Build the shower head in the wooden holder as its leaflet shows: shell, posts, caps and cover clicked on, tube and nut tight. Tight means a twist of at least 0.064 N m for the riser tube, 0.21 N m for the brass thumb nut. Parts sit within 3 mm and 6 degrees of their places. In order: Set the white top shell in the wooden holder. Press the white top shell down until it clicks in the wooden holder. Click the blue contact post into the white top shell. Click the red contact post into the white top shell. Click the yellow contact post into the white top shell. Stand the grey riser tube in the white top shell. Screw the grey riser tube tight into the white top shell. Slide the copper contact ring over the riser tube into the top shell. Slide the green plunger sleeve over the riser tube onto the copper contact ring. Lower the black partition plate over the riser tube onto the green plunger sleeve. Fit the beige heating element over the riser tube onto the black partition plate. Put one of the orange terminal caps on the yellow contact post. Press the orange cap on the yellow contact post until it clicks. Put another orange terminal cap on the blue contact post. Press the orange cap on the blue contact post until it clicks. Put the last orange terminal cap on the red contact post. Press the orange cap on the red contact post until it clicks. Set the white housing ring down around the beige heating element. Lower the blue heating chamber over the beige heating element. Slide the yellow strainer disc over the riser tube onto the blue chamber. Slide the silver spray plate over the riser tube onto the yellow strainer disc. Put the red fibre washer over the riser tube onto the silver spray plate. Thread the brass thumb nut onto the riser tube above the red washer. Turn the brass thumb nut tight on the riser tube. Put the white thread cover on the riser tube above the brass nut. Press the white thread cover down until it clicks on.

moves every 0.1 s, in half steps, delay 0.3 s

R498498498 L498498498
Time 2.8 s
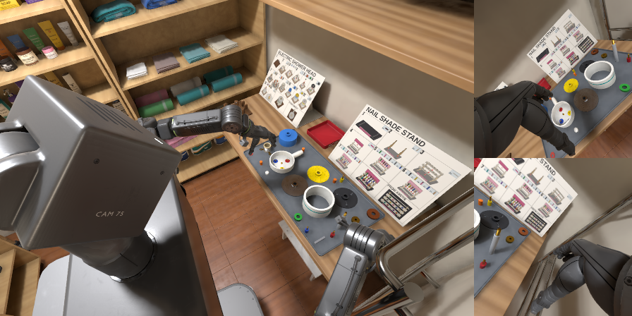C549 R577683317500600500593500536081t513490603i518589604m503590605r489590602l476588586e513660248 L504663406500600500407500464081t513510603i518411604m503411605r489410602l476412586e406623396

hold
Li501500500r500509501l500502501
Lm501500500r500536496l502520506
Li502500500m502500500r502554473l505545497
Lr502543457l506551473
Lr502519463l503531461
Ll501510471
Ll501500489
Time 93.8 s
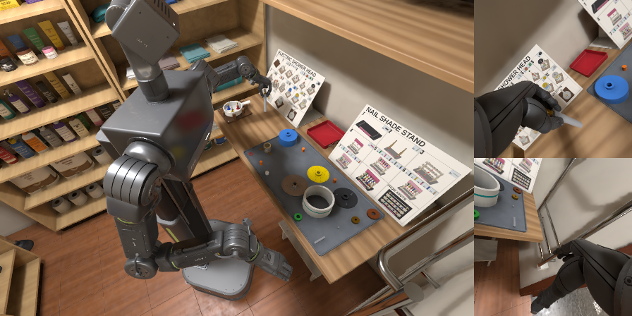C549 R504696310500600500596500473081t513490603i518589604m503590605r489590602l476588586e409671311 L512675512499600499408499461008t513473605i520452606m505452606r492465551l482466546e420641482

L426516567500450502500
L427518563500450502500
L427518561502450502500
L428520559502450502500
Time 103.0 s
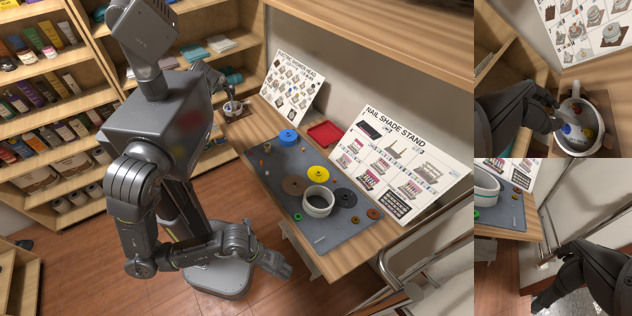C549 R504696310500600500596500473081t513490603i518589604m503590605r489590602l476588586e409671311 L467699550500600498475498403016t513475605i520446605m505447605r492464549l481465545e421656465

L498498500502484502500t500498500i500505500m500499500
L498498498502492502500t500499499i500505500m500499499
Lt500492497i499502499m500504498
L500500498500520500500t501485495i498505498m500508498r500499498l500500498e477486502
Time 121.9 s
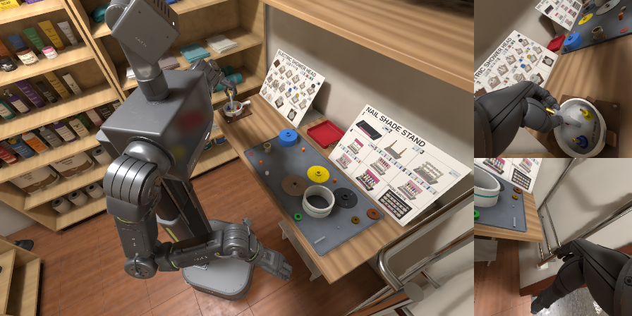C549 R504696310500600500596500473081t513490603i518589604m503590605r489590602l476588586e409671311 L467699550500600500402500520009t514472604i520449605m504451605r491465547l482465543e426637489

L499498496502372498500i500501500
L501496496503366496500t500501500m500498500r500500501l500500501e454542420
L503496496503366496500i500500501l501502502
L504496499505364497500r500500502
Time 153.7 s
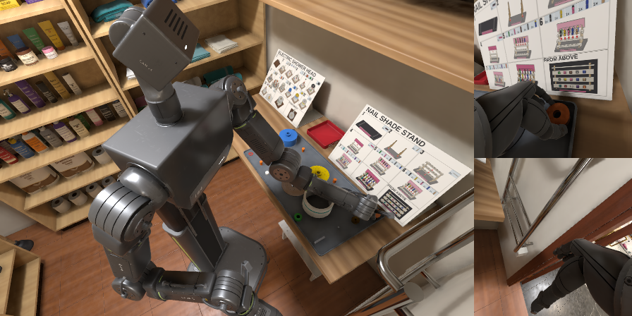C549 R497696276500600500588500452081t513490603i518589604m503590605r489590602l476588586e404671298 L610721364534593484458500409026t513486605i513433605m505463553r492466548l482466544e518660382

L442408505500562498500t501492499i500507499
L443424503500566498500t501492499i501509499e445534576
L441438501500566498500t501491499m500500499r500499499l500500499e460524587
L441452501500566500500t501490499i501509499m500500498l500499498e477514606
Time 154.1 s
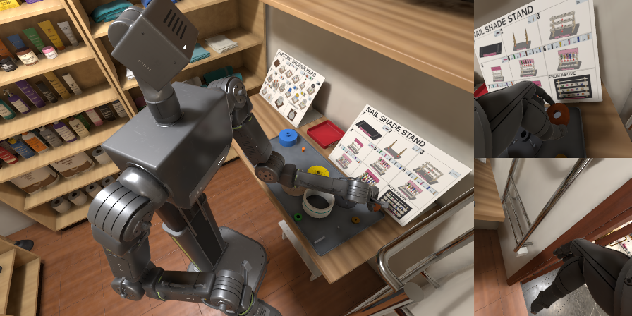C549 R497696276500600500588500452081t513490603i518589604m503590605r489590602l476588586e404671298 L604706364529593477439499421026t513486604i513433605m505463555r491465549l482466545e508667387

L441468501500566500500r500499498e482506611
L447490500500558500500
L462512500498544502500
L476520500498528502500e483502528
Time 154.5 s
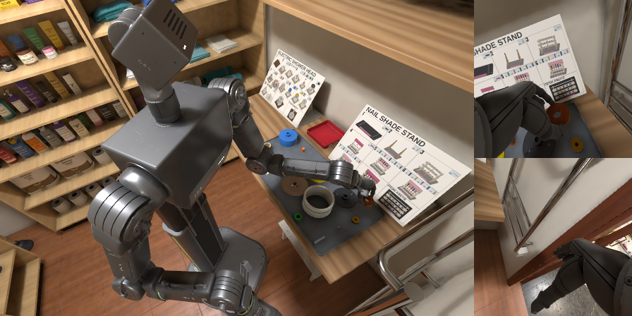C549 R497696276500600500588500452081t513490603i518589604m503590605r489590602l476588586e404671298 L593696364518593468412500453026t513486605i513433605m505463554r491464548l481465543e500672405

L488516500
hold
hold
hold
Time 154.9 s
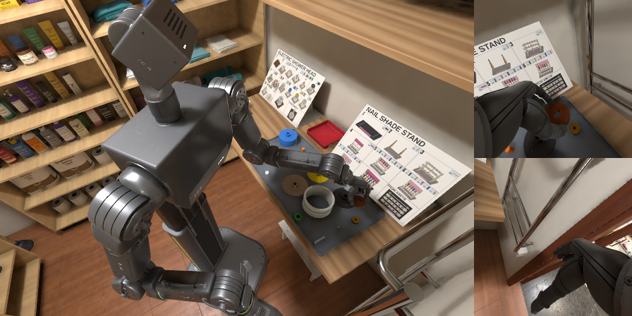C549 R497696276500600500588500452081t513490603i518589604m503590605r489590602l476588586e404671298 L587698364510593464404500471026t513486605i513433605m505463553r491464547l481465543e497673413

hold
B498502505
B492506519
B484511536
B479516549
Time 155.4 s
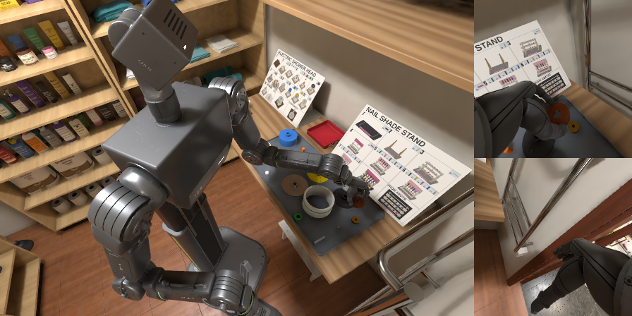C549 R497696276500600500588500452081t513490603i518589604m503590605r489590602l476588586e405671299 L587699364510593464404500472026t513486605i513433605m505463553r491464547l481465543e496673413

B476518555
B477516552
B483512540
B491507522
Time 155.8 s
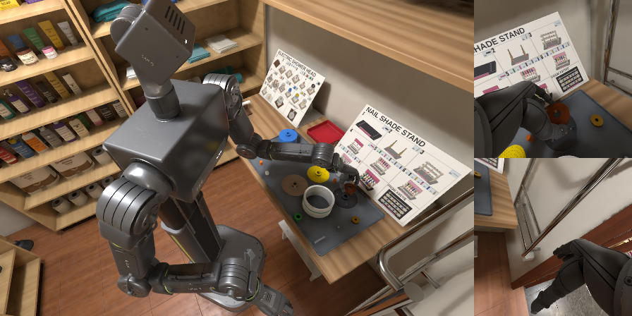C549 R502697288500600500592500461081t513490603i518589604m503590605r489590602l476588586e408671302 L584699385514593465407500463026t513486605i513433605m505463553r491464547l481465543e488673425

hold
hold
hold
hold
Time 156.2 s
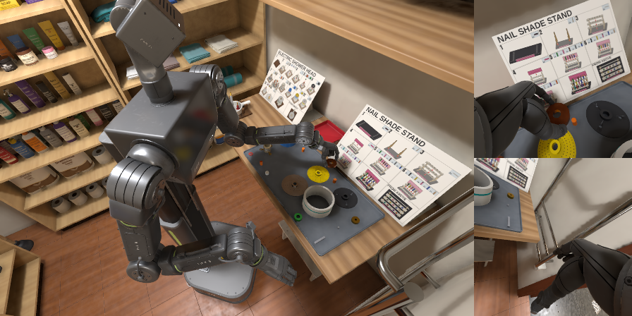C549 R507696307500600499596500472081t513490603i518589604m503590605r489590602l476588586e412671307 L575698412518593467412500452026t513486605i513433605m505463553r491464547l481465543e477673439

hold
hold
hold
hold
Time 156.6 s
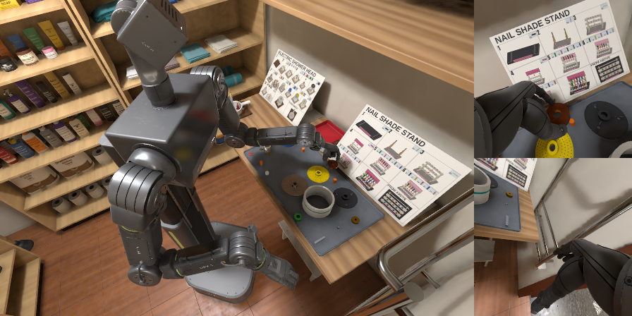C549 R507696306500600500596500472081t513490603i518589604m503590605r489590602l476588586e412671307 L576699411518593467412500452026t513486605i513433605m505463553r491464547l481465543e477673439

hold
L498498500
hold
hold
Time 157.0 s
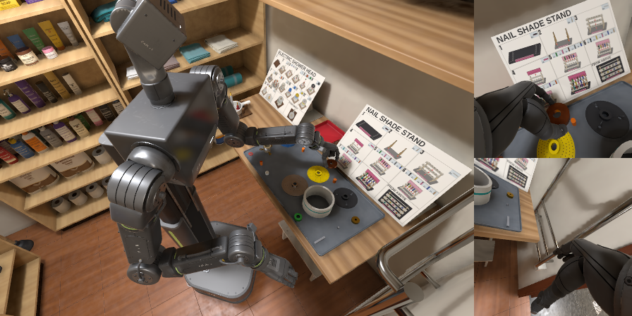C549 R507696306500600500596500472081t513490603i518589604m503590605r489590602l476588586e412671307 L576699411518593467412500452026t513486605i513433605m505463553r491464547l481465543e477673439

L498496502
L497482504
L492466513
L479452543
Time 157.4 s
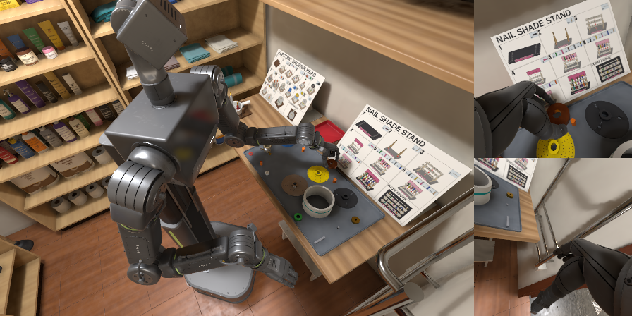C549 R507696306500600500596500472081t513490603i518589604m503590605r489590602l476588586e412671307 L576699411518593467412500452026t513486605i513433605m505463553r491464547l481465543e477673439

L465446577
L449448613
L435454637500498500500t502490499i500509499m500499499
L426460648
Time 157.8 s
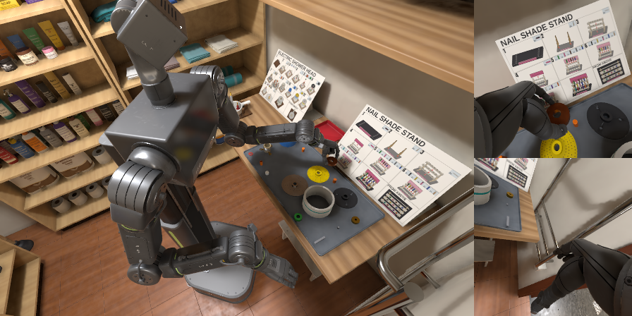C549 R507696306500600500596500472081t513490603i518589604m503590605r489590602l476588586e412671307 L575695413518593467412499452025t513486605i513433605m505463553r491464547l481465543e476672441

L419466653500498500500
L415472652500498500500
L411476652502496500500
L407478651502496500500
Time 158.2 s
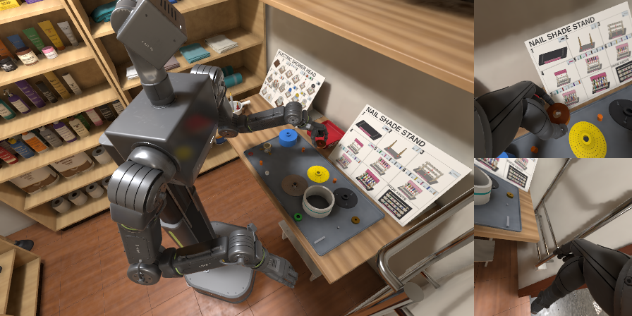C549 R507696306500600500596500472081t513490603i518589604m503590605r489590602l476588586e412671307 L566687434518593467413500451026t514486605i512433605m505462553r491464547l481465543e467670454

L405480651502494500500
L399482648502494500500t499491498
L396486645500494500500
L392488643500492500500
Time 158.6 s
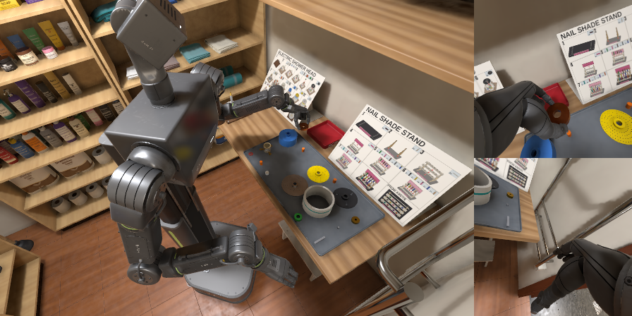C549 R507696306500600500596500472081t513490603i518589604m503590605r489590602l476588586e412671307 L549682463519593467414500449026t515486605i512433605m505462552r491464547l481465543e446661469

L388488640502492500500
L387490638502492500500
L383492635502492500500
L379492633502490500500e451474488
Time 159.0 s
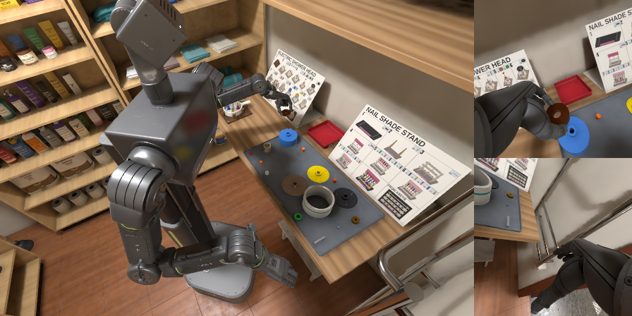C549 R507696306500600500596500472081t513490603i518589604m503590605r489590602l476588586e412671307 L532681487520592467416499446026t514486604i512433605m505462552r491464547l481465543e430652472

L376496628502490500500e464486482
L375498624502490500500e472488487
L371502619500490500500
L368504617500488500500
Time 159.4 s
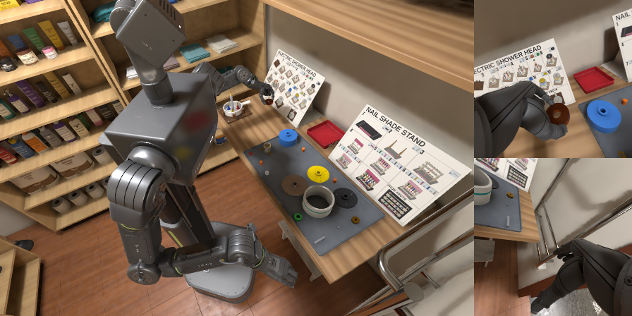C549 R507696306500600500596500472081t513490603i518589604m503590605r489590602l476588586e412671307 L516679507521593469418500443026t513486604i512433605m505462552r491464547l481465543e422646472

L366508612502488500500
L367512608502488500500
L371518599502488500500
L390524582502490502500
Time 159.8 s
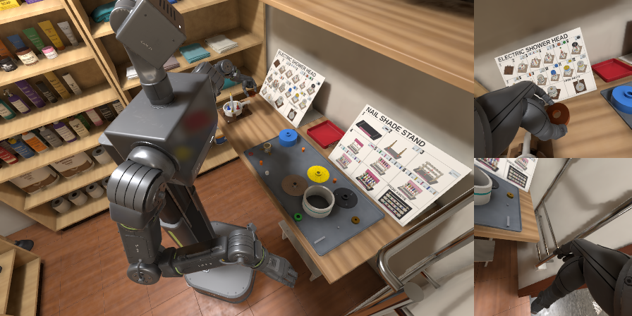C549 R507696306500600500596500472081t513490603i518589604m503590605r489590602l476588586e412671307 L492680530524592470422500438026t513486604i512433605m505462552r491464547l481465543e417643472

L413528561502492502500
L445528538
L469526519502496502500
L489518506
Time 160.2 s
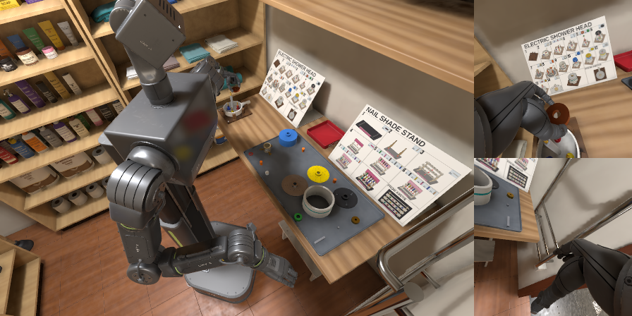C549 R507696306500600500596500472081t513490603i518589604m503590605r489590602l476588586e412671307 L473682545526592472425501434026t513486604i512433605m505462552r491464547l481465543e418640474

hold
hold
hold
hold
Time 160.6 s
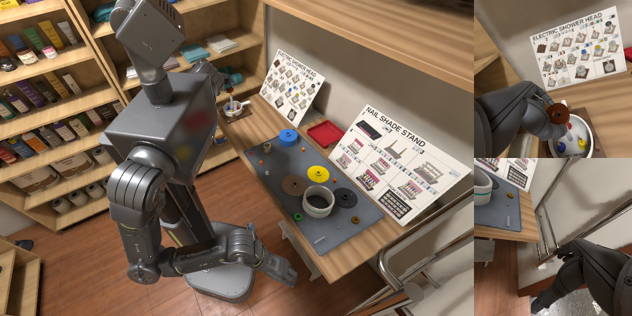C549 R507696306500600500596500472081t513490603i518589604m503590605r489590602l476588586e412671307 L466687551526593473427501432026t513486604i512433605m505462552r491464547l481465543e420640477

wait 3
L501498496
L501498494
Lt499491499i502510499
L501496494
hold
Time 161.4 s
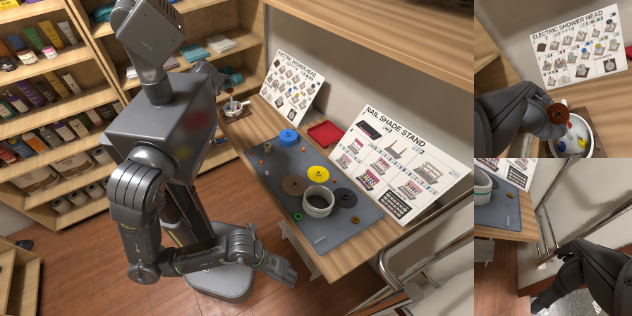C549 R507696306500600500596500472081t513490603i518589604m503590605r489590602l476588586e412671307 L466687551526593473427500432026t513486604i512433605m505462552r491464547l481465543e420640476

hold
hold
L502506498498500498500
L502514498496500497500t502490499i500509499
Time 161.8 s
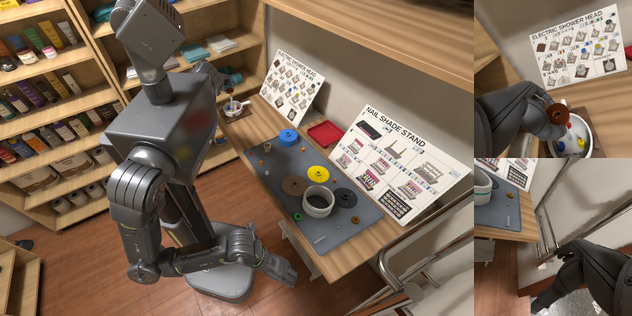C549 R507696306500600500596500472081t513490603i518589604m503590605r489590602l476588586e412671307 L466687550526593473427500432026t512486604i513434605m505462552r491464547l481465543e420640476

L502524498
L502532498
L500542498
L500550498
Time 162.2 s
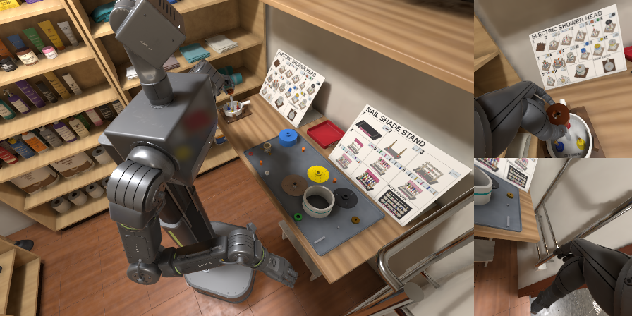C549 R507696306500600500596500472081t513490603i518589604m503590605r489590602l476588586e412671307 L466689550527592472427500432026t512486604i513433605m505462552r491464547l481465543e420641476

L500564498
L501576496
L501578496
L500572498
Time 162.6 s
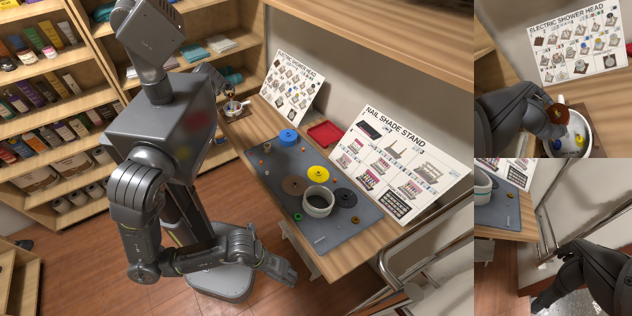C549 R507696306500600500596500472081t513490603i518589604m503590605r489590602l476588586e412671307 L466697550527592471427500432026t513486605i512433605m505462552r491464547l481465543e424643477

L500560498
L500550498
L501538496
L500526498
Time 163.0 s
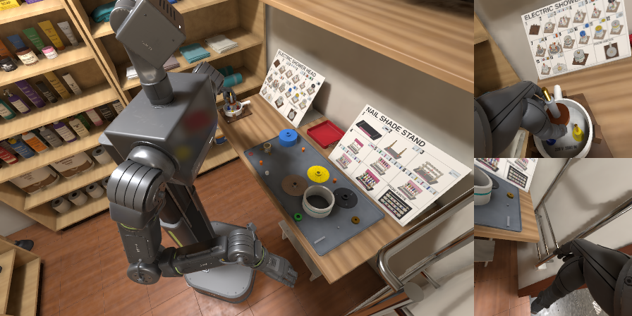C549 R507696306500600500596500472081t513490603i518589604m503590605r489590602l476588586e412671307 L466710550527592471427500432026t513486605i512433605m505462552r491464547l481465543e431646479

L498516498
L500506498
hold
hold
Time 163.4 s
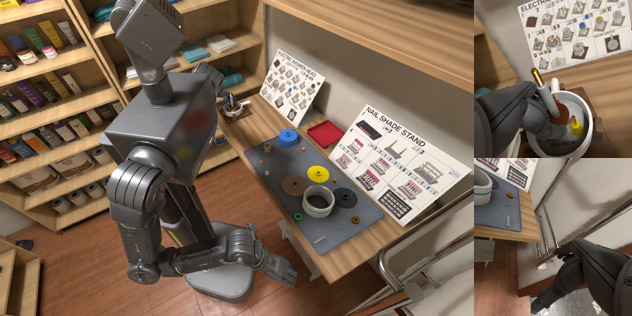C549 R507696306500600500596500472081t513490603i518589604m503590605r489590602l476588586e412671307 L466716550527592471427500432026t513486605i512433605m505462552r491464547l481465543e437646481

hold
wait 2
Lt501495500i501505500
Lt500499500i500501500
Lt500501500i500499500
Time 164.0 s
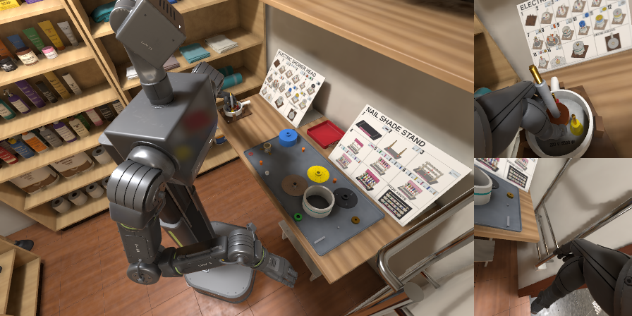C549 R507696306500600500596500472081t513490603i518589604m503590605r489590602l476588586e412671307 L466717550527592471427500432026t513486605i512433605m505462552r491464547l481465543e438646482

Lt500502500i500498500
Lt500502500i500498500
Lt500505500i500497500m500501504r500502502l501501502
Li500498500m500502506r500502503l500501502
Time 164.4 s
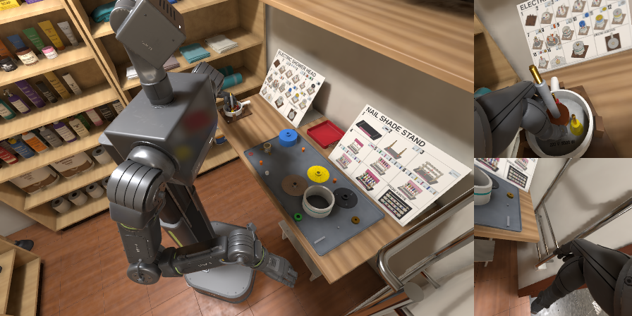C549 R507696306500600500596500472081t513490603i518589604m503590605r489590602l476588586e412671307 L466717550527592471427500432028t513487605i512432605m505462552r491464547l481465543e438646482

Lm500502506r500501505l501502505
L500488498m500500505
L498470498m500500504r500500502l500500503
L498438498r500500502l500500501
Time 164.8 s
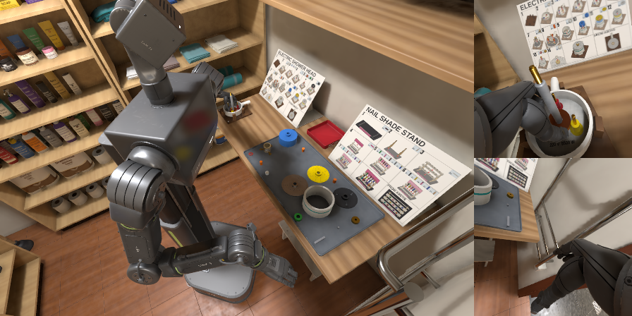C549 R507696306500600500596500472081t513490603i518589604m503590605r489590602l476588586e412671307 L466717550527592471427500432033t513492605i512429605m505464557r491466550l482466545e438646482

L498406498l500500502
L503374496500502498500r500500502
L508354491
L531362473500512498500r500500501
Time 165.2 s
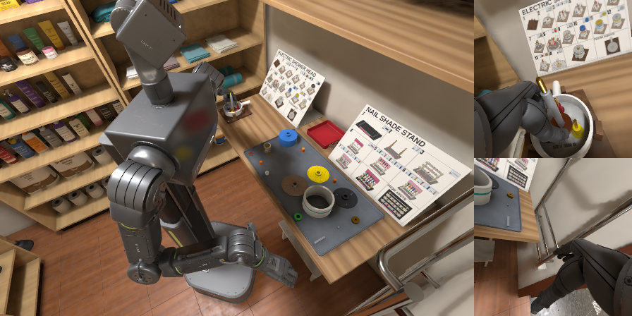C549 R507696306500600500596500472081t513490603i518589604m503590605r489590602l476588586e412671307 L466709550526592472427500432033t513492605i512429605m505464562r491466554l482467549e431646479

L570398442500528500500
L605438414500542500500t500496500i500505500
L624468394500550500500e502504498
L628486385500554500500t500496500i500505500
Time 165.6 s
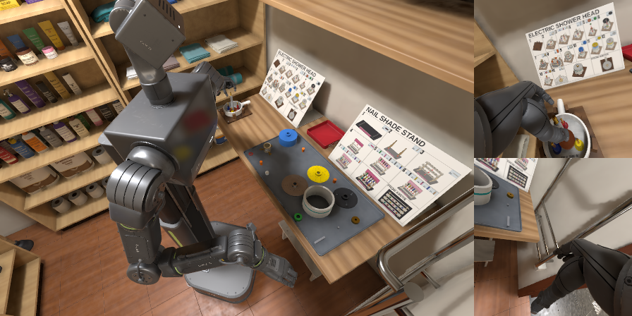C549 R507696306500600500596500472081t513490603i518589604m503590605r489590602l476588586e412671307 L470687547525592471423500436033t513492605i512429605m505464562r491466555l482467550e420641476

L625496378500556500500t500496500i500503500
L621502376500558498500t500500499i501501500
L618506371500558498500t500495499i501506499l501500499
L612508368500558498500t500499500i500501500l501500500e534498526
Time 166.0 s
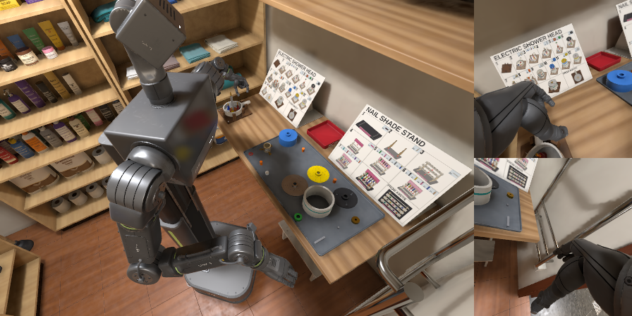C549 R507696306500600500596500472081t513490603i518589604m503590605r489590602l476588586e412671307 L488683531515593466409500458027t513488605i512434605m505464562r491466555l482467550e421642475

L607510361500558500500t500497500i500503500e537492532
L600514358500560500500t500500501i500498500e546496532
L595516353500560498500i500499500
L587516350500560498500
